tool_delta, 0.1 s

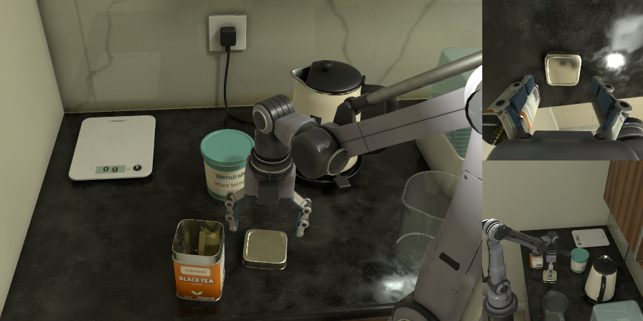R 51 655 615, -1 100 0, 99 1 -10, 100. Camera 714, 1 63 77, 100 -1 0

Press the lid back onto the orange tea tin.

R500500499500500500500
